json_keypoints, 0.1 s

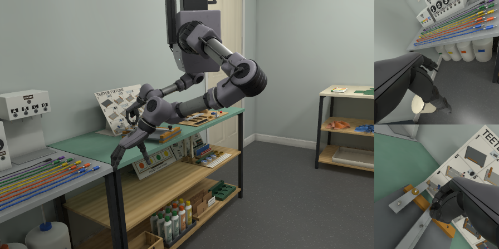R 319 -448 76, 0 1 -100, 92 -38 0, 17, tips 15 31 124, 22 63 125, 5 64 125, -12 43 55, -28 40 51. L 320 390 133, 0 0 -100, -100 0 0, 96, tips 15 12 123, 26 -105 124, 5 -106 125, -16 -106 122, -40 -102 103. Base. Camera 284 1428 541, -16 -95 -26, -98 17 -4
{"right": {"points": [318.6, -449.1, 195.8, 301.5, -440.9, 75.8, 336.0, -455.1, 75.7], "thumb": [15.2, 30.9, 124.0], "index": [21.8, 62.5, 124.7], "middle": [5.0, 64.0, 125.1], "ring": [-11.8, 43.5, 55.4], "little": [-27.7, 40.0, 50.9]}, "left": {"points": [319.8, 389.8, 253.1, 261.9, 389.9, 133.1, 377.9, 389.9, 133.1], "thumb": [15.0, 12.0, 123.1], "index": [25.9, -105.4, 124.4], "middle": [5.0, -106.2, 125.3], "ring": [-16.1, -106.3, 121.7], "little": [-39.7, -102.0, 103.2]}, "base": [0.0, 0.0, 0.000]}

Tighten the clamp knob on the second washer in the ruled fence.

{"right": {"points": [319.4, -449.7, 195.8, 312.9, -440.2, 75.8, 327.2, -457.4, 75.7], "thumb": [15.9, 42.7, 121.1], "index": [21.8, 57.5, 123.7], "middle": [5.0, 56.1, 122.7], "ring": [-11.6, 43.6, 55.4], "little": [-27.3, 39.3, 51.4]}, "left": {"points": [320.5, 389.8, 253.4, 262.4, 389.7, 133.4, 378.4, 389.7, 133.4]}, "base": [0.0, -0.2, 0.000]}
